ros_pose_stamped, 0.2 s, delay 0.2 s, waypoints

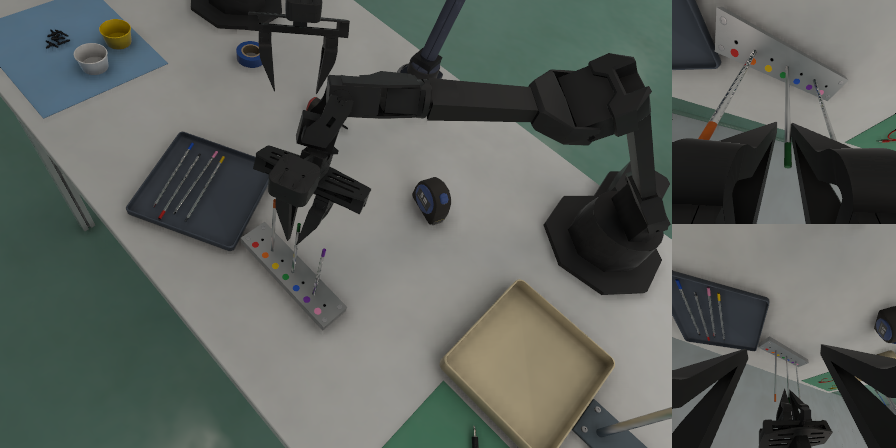R 311 -78 168, 40 37 -84, -68 74 0, 66. L 504 95 134, 46 14 -88, -27 96 1, 13. Camera 785 295 713, -48 -25 -84, -63 77 14
right_pose: {position: {x: 0.3113, y: -0.0779, z: 0.1677}, orientation: {x: -0.349, y: 0.894, z: 0.102, w: 0.262}}
right_gripper: {position: 0.0659}
left_pose: {position: {x: 0.5044, y: 0.0945, z: 0.1336}, orientation: {x: -0.131, y: 0.960, z: 0.040, w: 0.245}}
left_gripper: {position: 0.0127}

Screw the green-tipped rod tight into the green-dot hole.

right_pose: {position: {x: 0.3113, y: -0.0779, z: 0.1671}, orientation: {x: -0.350, y: 0.894, z: 0.100, w: 0.260}}
left_pose: {position: {x: 0.5006, y: 0.0966, z: 0.1483}, orientation: {x: -0.287, y: 0.922, z: 0.077, w: 0.247}}
left_gripper: {position: 0.0129}
